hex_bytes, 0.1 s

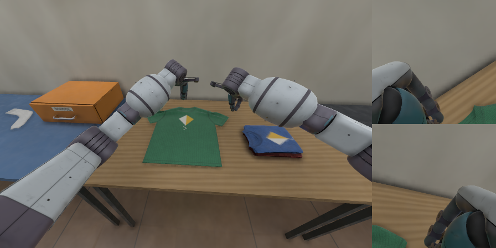R 265 417 639, 8 99 11, 60 -14 78, 0, tips 20 51 152, 31 65 155, 6 63 154. L -14 417 766, 2 99 14, -8 14 -99, 0, tips 20 -51 152, 30 -65 154, 6 -63 154. Base. Head 8 40. Camera 1337, 0 64 77, 100 0 0

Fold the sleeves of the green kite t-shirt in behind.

800800800800800800FFF800800800800800800800800800800800800800800800FFF8008008008008008008008008007E48DC7A6800800
